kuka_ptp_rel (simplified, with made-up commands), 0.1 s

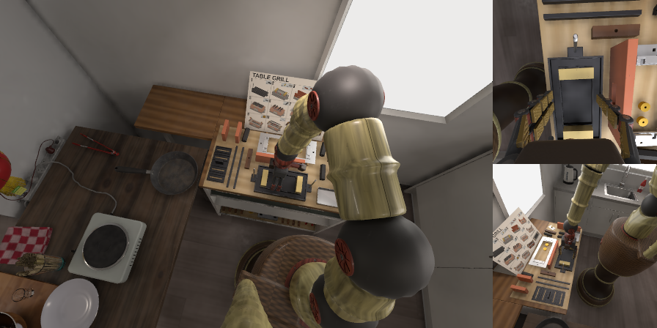R joints -29 24 44 101 2 12 -73, 419 217 86, 0 0 -100, 98 18 0, 93. Torso joints 419. Base. Camera 33 219 1046, 38 14 -91, 36 -93 0

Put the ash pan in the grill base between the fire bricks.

PTP_REL {A1 3.28, A2 -0.73, A3 0.40, A4 1.05, A5 -0.07, A6 -0.71, A7 -3.22}
GRIP(95.5)
